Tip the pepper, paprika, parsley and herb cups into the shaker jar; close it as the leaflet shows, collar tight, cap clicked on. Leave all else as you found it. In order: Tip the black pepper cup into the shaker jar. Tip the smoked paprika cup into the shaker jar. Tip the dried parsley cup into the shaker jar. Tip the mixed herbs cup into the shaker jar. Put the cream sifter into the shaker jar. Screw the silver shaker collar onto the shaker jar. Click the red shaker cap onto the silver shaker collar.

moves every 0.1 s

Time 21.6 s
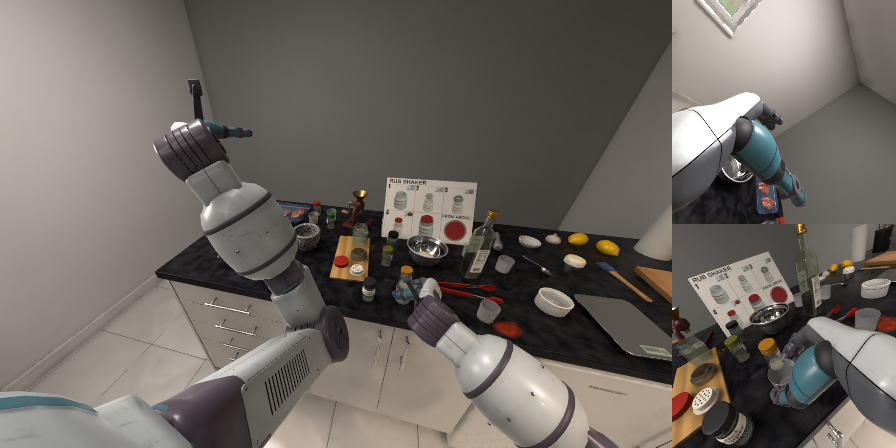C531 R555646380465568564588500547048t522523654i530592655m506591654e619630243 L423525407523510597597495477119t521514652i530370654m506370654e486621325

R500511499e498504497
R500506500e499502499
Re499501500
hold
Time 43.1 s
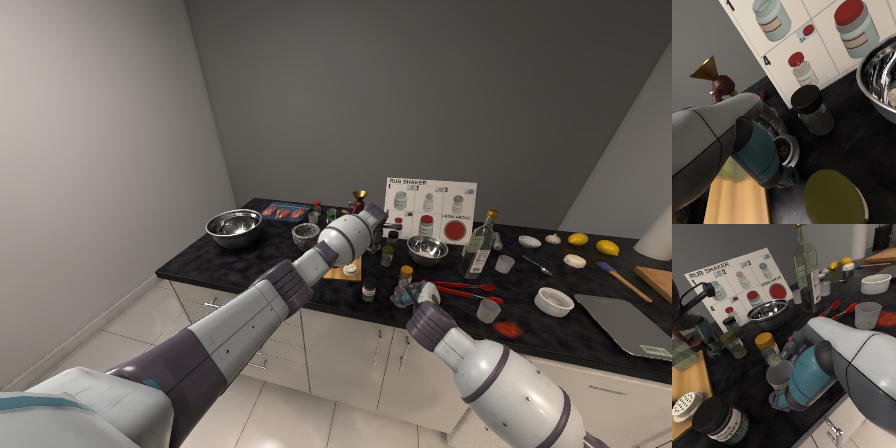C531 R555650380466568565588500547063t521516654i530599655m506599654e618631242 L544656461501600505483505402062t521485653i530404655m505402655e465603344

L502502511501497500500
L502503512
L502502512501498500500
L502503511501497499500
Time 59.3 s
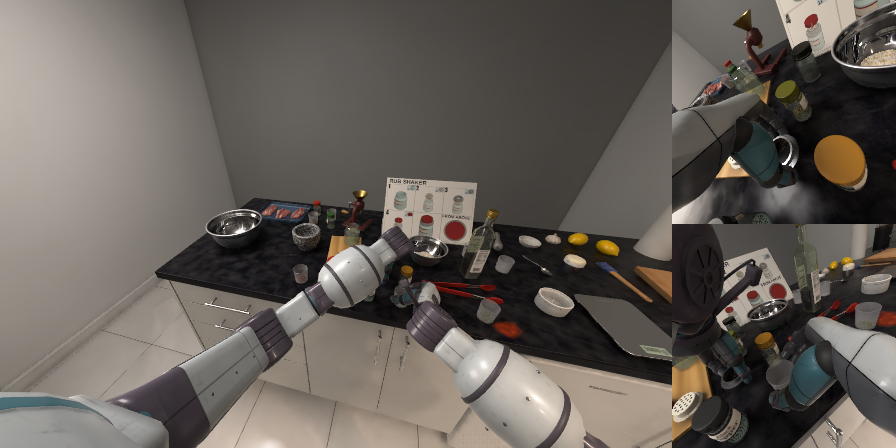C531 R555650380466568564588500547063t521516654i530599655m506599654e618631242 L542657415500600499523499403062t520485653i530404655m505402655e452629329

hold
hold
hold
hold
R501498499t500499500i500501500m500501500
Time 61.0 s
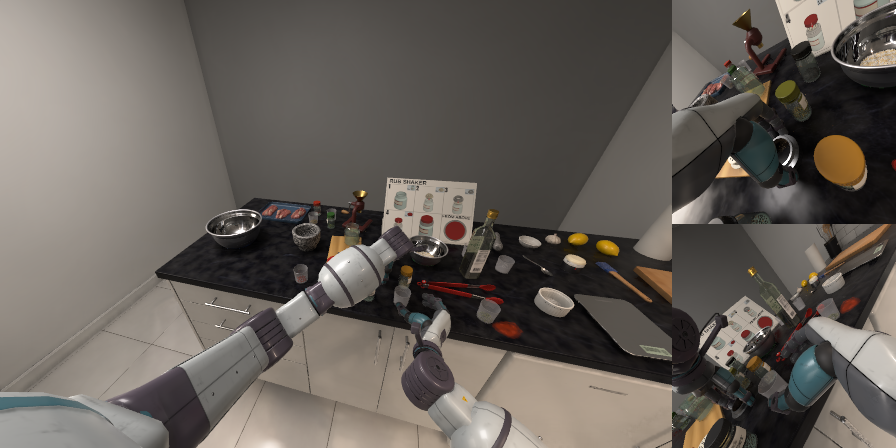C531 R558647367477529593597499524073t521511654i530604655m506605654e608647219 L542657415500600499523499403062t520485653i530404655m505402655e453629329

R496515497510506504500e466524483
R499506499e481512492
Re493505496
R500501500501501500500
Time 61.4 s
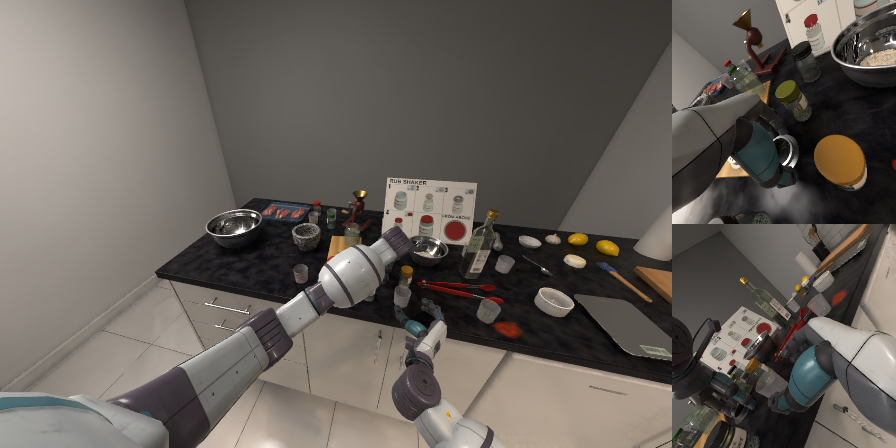C531 R558650366481520596598501519073t521511654i530604655m506605654e599653214 L542657415500600499523499403062t520485653i530404655m505402655e453629329

Lt504464493m501514497
hold
hold
R500501501e488507493
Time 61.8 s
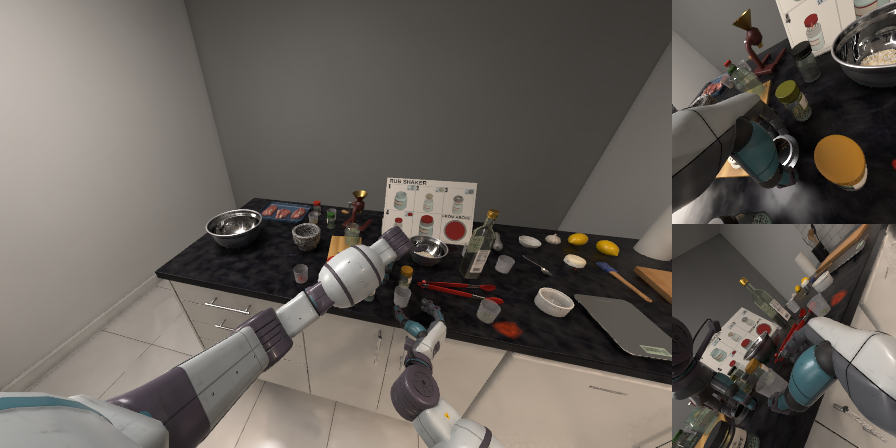C531 R557650366482520596598500519073t521511654i530604655m506605654e598654214 L542657415500600499523499403062t520485653i530404655m506402655e453629329

Re474515485
Re466518482
R500501499500500500500e464518482
R501501499e461516483
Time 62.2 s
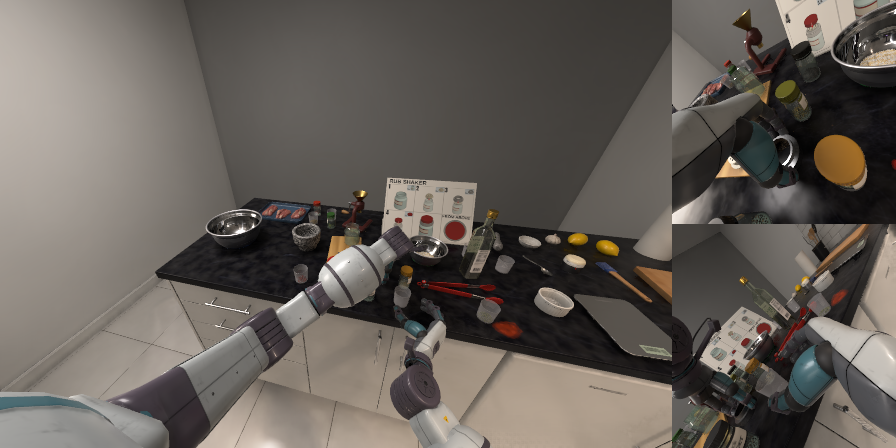C531 R557650366481520596598500519073t521511654i530604655m506605654e586660208 L542657415500600499523499403062t521485653i531404655m506402655e453629329

Re459515484
R501500500e458513487
Re457512488
R501501500e457510490
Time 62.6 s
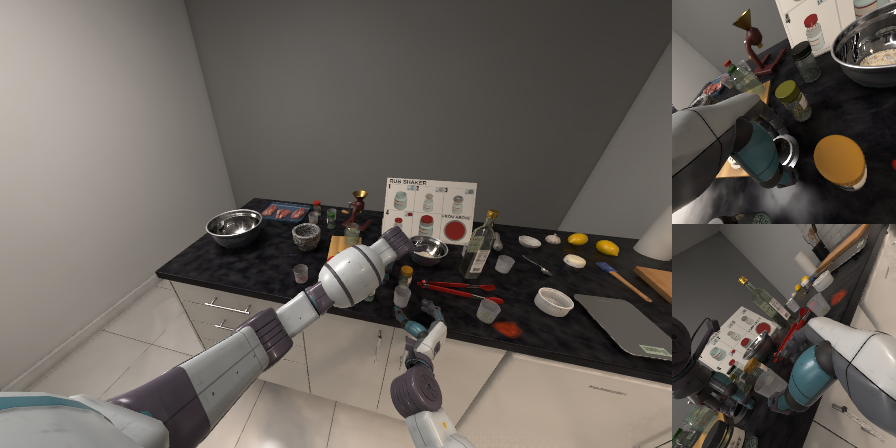C531 R557650366481520596598500520073t521511654i530604655m506605654e568666203 L542657415500600499523499403062t521485653i531404655m506402655e453629329

Re470506494
hold
hold
R500501500
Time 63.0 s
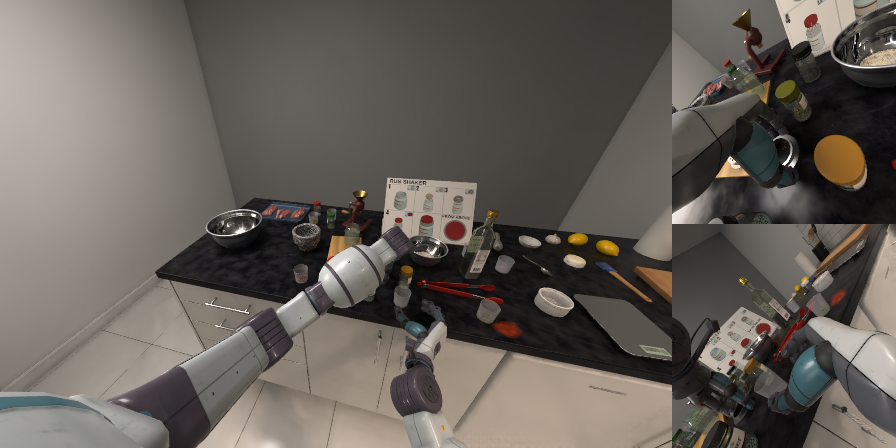C531 R558650366481519596598500519073t521511654i530604655m506605654e561667201 L542657415500600499523499403062t521485653i531404655m506402655e453629329

hold
hold
R499501505
R498502511
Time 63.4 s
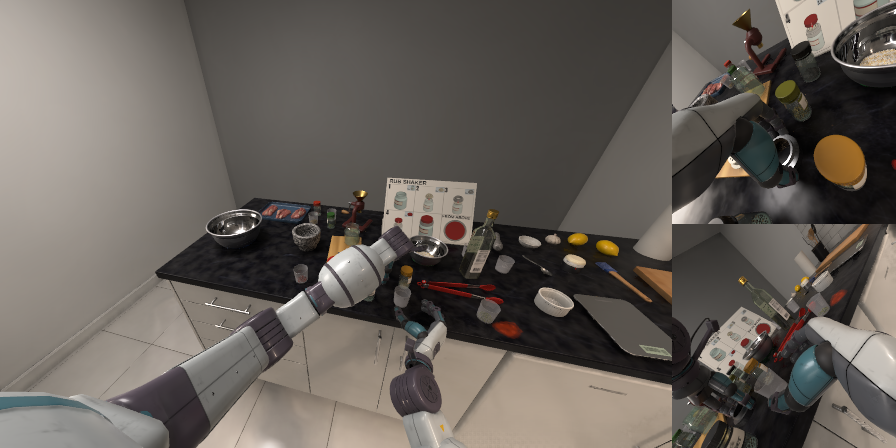C531 R557650366481519596598500519073t521511654i530604655m506605654e561667202 L542657415500600499523499403062t521485653i531404655m506402655e453629329

R497503520
R495505528
R495505530e494499528
R495505526
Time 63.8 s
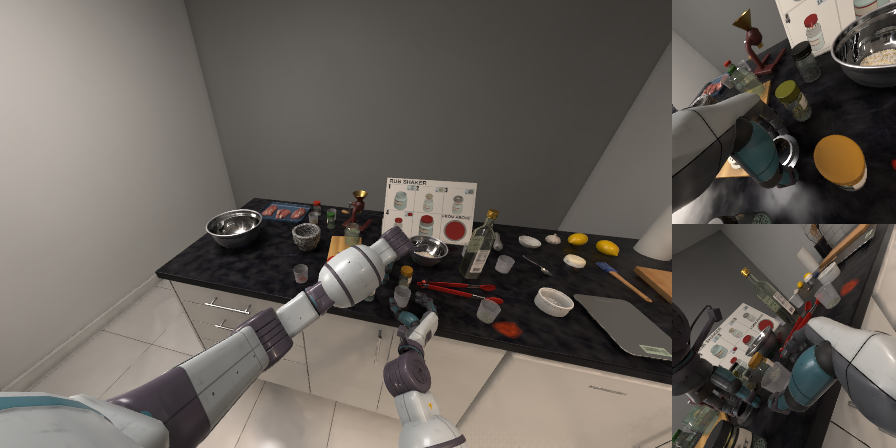C531 R556652377481519596598500519073t521511654i530604655m506605654e558667211 L542657415500600499523499403062t521485653i531404655m506402655e453629329

R496504518499500500500
R498502510
R500501504
R500500502
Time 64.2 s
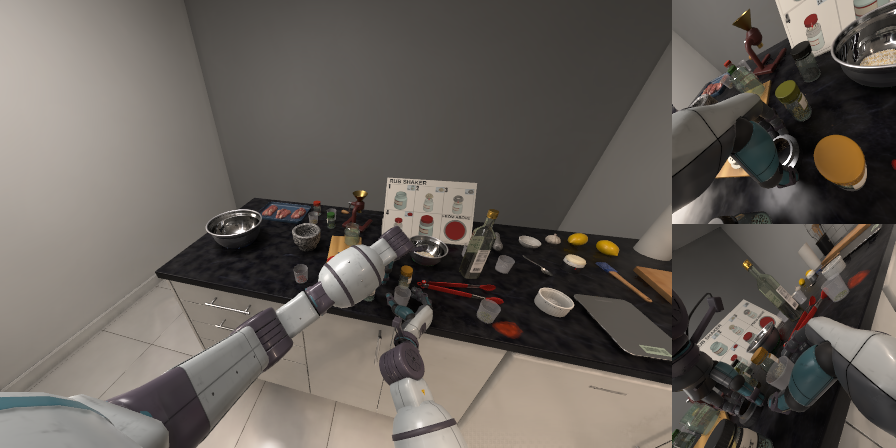C531 R555653382481520596598500519073t521511654i530604655m506605654e556667216 L542657415500600499523499403062t521485653i531404655m506402655e453629329

R500500501
hold
Rm500499500
Rt500503500i500496500m500496500
Rt500507500i500493500m500492500
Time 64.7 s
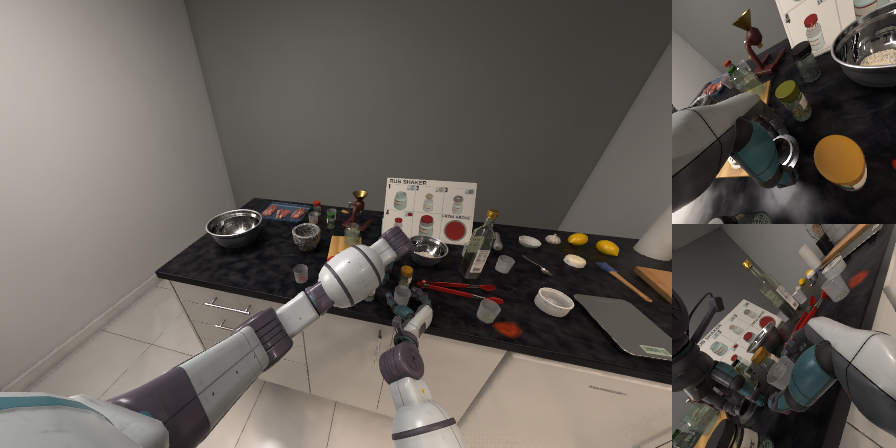C531 R555653383481520596598500519070t521512654i530603655m506603654e556667216 L542657415500600499523499403062t521485653i531404655m506402655e453629329

Rt500510500i500490500m500490500
Rt500510500i500495500m500495500
Rt500503500i500495500m500495500
Rt500503500i500497500
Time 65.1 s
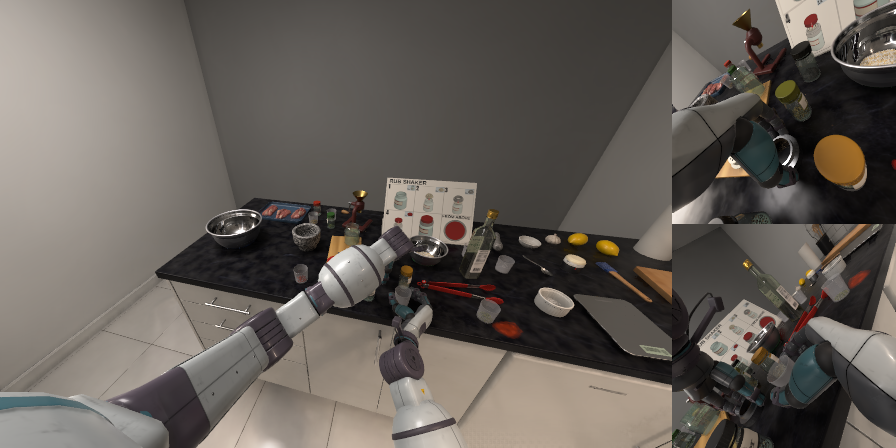C531 R555653383481520596598500519053t522522654i530595655m506595654e556667216 L542657415500600499523499403062t521485653i531404655m506402655e453629329

Rt500500499m500499500
Rm500499500
Rt500501500
hold
hold
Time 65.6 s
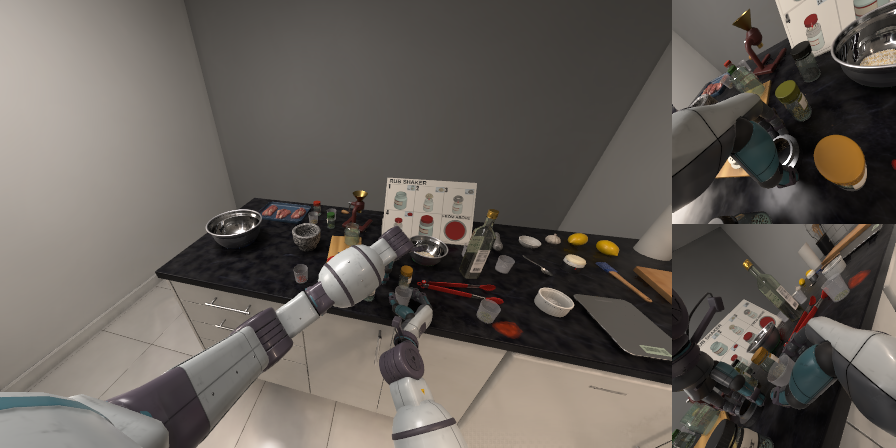C531 R555653383481520596598500519050t522523653i530593655m506593654e556667216 L542657415500600499523499403062t521485653i531404655m506402655e453629329

hold
Rt500501500i500498500m500499500
Rt500503500
Rt500501500
Rt500503500i500498500
Rt500506499i500496499m500498500
hold
Ri500496499
Rt500503500i500497500
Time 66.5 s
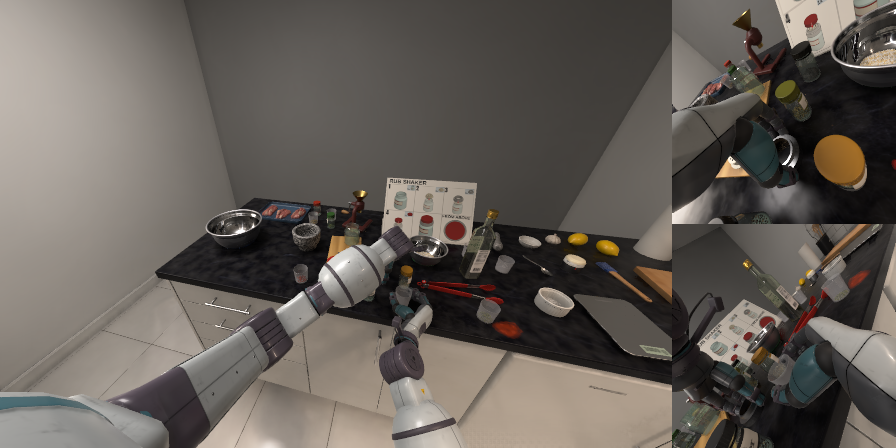C531 R555653383481520596598500519045t522525653i530590654m506591655e556667216 L542657415500600499523499403062t521485653i531404655m506402655e453629329

Ri500498500
Rt500502500
R500498500
R500495500i500499500
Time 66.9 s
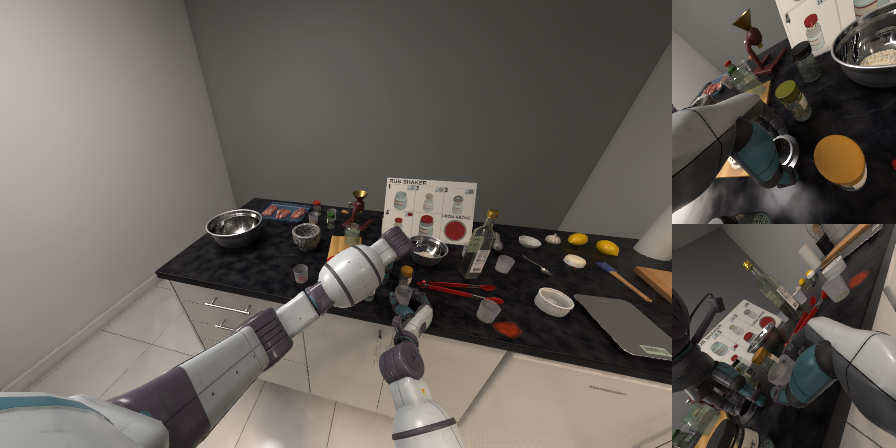C531 R555653383481520596598500519046t522525654i530590655m506591655e556667216 L542657415500600499523499403062t521485653i531404655m506402655e453629329

R502493496t500502500
R505491491
R509493483e512500485
R513496476e515500477
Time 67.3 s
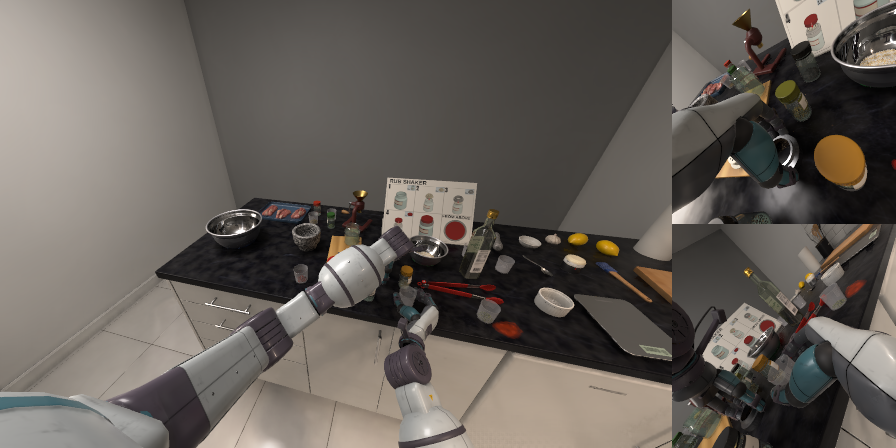C531 R557649377481520596598500519046t521524654i530591655m506591655e559667213 L542657415500600499523499403062t521485653i531404655m506402655e453629329

R515500471e515500471
R516501470t500502499e514500469
R516501470e513499469
R516500470e513497469
